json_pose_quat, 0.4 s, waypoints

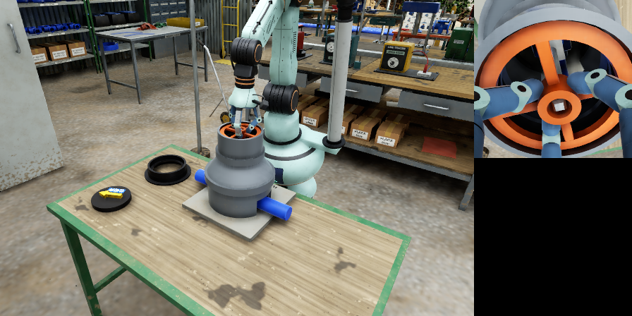R 268 36 287, 5 -1 -100, 74 -68 4, 27, tips 0 -18 144, 22 10 146, -20 9 145. Base. Camera 1051 607 732, -70 -52 -49, -61 80 1
{"arm": {"position": [0.268, 0.036, 0.287], "rotation": [0.015, 0.915, 0.403, 0.019], "gripper": 0.027, "thumb": [0.000, -0.018, 0.144], "index": [0.022, 0.010, 0.146], "middle": [-0.020, 0.009, 0.145]}, "base": [0.000, 0.000, 0.000]}

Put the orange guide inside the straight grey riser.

{"arm": {"position": [0.269, 0.036, 0.268], "rotation": [0.016, 0.915, 0.403, 0.020], "gripper": 0.012, "thumb": [0.000, 0.000, 0.134], "index": [-0.011, -0.006, 0.123], "middle": [0.012, -0.002, 0.126]}}
